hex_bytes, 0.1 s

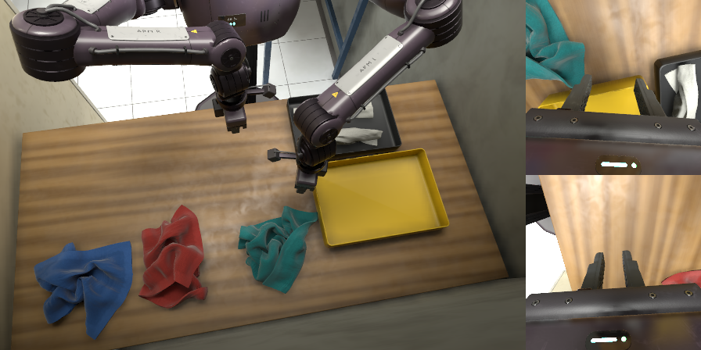R -47 842 434, 0 100 0, 22 0 -98, 24. L 135 899 305, 0 100 0, 16 0 99, 58. Base. Camera 1012, 3 94 33, 100 -3 0

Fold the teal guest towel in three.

8067F87FD800800800C777FE8097FC800800800781890859824
